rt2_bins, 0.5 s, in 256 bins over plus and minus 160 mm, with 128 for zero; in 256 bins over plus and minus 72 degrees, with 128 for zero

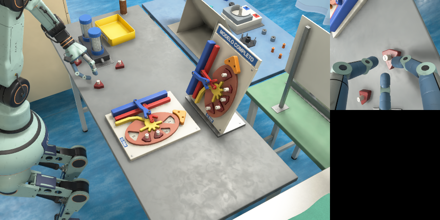R 275 138 63, 50 -45 -74, -54 51 -67, 26, tips 0 -21 147, 18 10 146, -18 11 146. Base. Camera 344 -1094 1104, 14 67 -73, 98 -20 0

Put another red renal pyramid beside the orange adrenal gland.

0 139 117 114 128 128 129 208 128 128 128 128 128 128 128 128 128 128 128 128
